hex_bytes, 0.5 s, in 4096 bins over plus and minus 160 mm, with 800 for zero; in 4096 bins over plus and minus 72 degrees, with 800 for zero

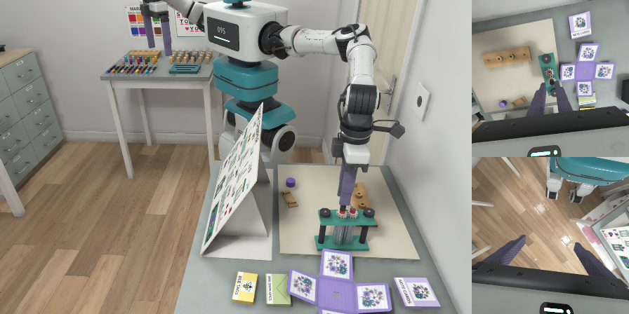R -298 373 1333, 0 100 0, 61 0 -80, 128. L 251 565 676, 0 100 0, -11 0 -99, 23. Base. Camera 1539, -2 55 84, 100 3 0

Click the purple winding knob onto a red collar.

8008008008008008000006874D285D8037FC801A8B800800800
